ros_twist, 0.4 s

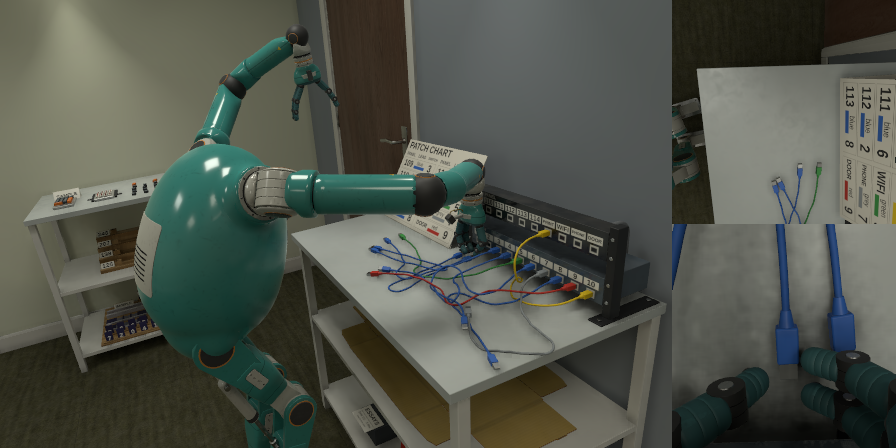R 594 -337 831, 3 2 -100, 16 99 2, 18, tips 0 -17 145, 12 18 146, -12 17 146. L 457 206 1234, 17 5 -98, 95 -27 15, 126, tips 0 75 145, 12 -74 147, -12 -74 147. Base. Camera -367 -1173 1413, 49 80 -35, 82 -56 -11

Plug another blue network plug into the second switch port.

right_twist: {linear: {x: -0.008, y: 0.007, z: -0.033}, angular: {x: 0.00, y: 0.00, z: 0.00}}
right_gripper: {position: 0.025}
right_thumb: {thumb_x: 0.000, thumb_y: -0.022, thumb_z: 0.006}
right_index: {index_x: 0.000, index_y: 0.014, index_z: 0.004}
right_middle: {middle_x: 0.000, middle_y: 0.016, middle_z: 0.004}
left_twist: {linear: {x: 0.000, y: 0.000, z: 0.000}, angular: {x: 0.00, y: 0.00, z: 0.00}}
left_gripper: {position: 0.126}
left_thumb: {thumb_x: 0.000, thumb_y: 0.000, thumb_z: 0.000}
left_index: {index_x: 0.000, index_y: 0.000, index_z: 0.000}
left_middle: {middle_x: 0.000, middle_y: 0.000, middle_z: 0.000}
cmd_vel: {linear: {x: 0.000, y: 0.000}, angular: {z: 0.000}}
